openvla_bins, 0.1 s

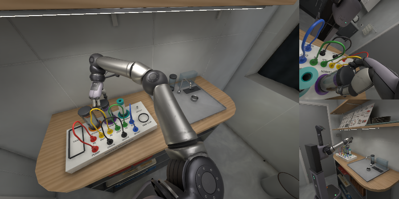R -235 23 506, 0 71 71, -15 70 -70, 52, tips 11 6 105, 20 71 106, 5 72 106, -8 36 48. Base. Head -43 45. Camera 1411, 0 -71 -70

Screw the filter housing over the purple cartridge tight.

128 128 128 127 157 156 116 128 131 128 128 127 128 128 127 127 128 128 128 128 128 128 128 128
